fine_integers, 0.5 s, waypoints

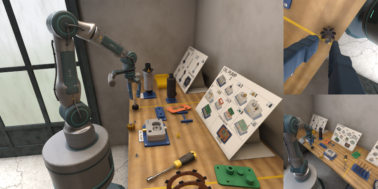R 345 174 91, 0 0 -100, -99 -11 0, 26. Base. Camera 236 -830 569, 15 90 -42, 98 -20 -7
34502,17408,9135,-23345,20932,-8,2576,0,0,0

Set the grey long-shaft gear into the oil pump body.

34943,17098,5378,-23338,20922,-13,2576,2,-5,0
